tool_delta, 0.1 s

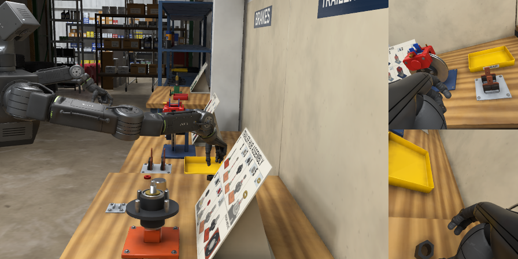R 86 454 1562, 0 100 0, 65 0 76, 44, tips 12 11 105, 20 68 106, 5 68 105, -9 34 55, -18 33 50. L -426 327 1999, 16 94 -30, -89 1 -46, 37, tips 12 -5 95, 13 -73 96, 5 -36 62, -9 -34 55, -18 -33 49. Base. Camera 1368, 1 21 98, 100 -2 0

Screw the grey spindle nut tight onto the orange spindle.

R505499521t500500500i500501500m500500500r500500501l500500500 L500500500500500500501t500500500m500500499l500500500 B500500500
